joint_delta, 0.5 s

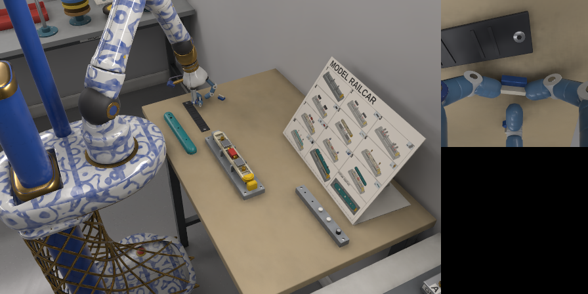R joints -32 34 3 118 -30 22 13, 447 219 7, 22 -5 -97, 65 75 11, 23, tips 0 -23 132, 16 11 133, -14 8 130. Torso joints 581. Base. Camera -10 -1011 950, 29 68 -67, 91 -42 -3

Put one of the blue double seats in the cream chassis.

R556429527511540558458485t500503499i497497498m500500500
